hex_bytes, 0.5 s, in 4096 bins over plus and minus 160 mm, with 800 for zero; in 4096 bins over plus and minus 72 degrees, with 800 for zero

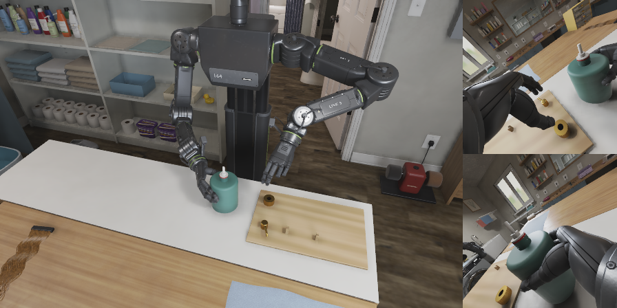R -36 677 690, 89 24 -40, -41 0 -91, 81, tips 12 -9 103, 17 94 102, 4 88 105, -11 89 103, -24 85 87. L 108 627 683, -27 96 -12, 39 22 90, 56, tips 13 -6 105, 20 -74 105, 6 -74 105, -8 -33 55, -18 -33 50. Base. Camera 755, -1 62 79, 100 1 0

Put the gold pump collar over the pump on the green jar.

8008008008008008001A78008008008008008008008008008078037FF80080080079F857A1270B71C8016B18017997FB80083E8027FF83C8008017F37F37F68017EB800800800
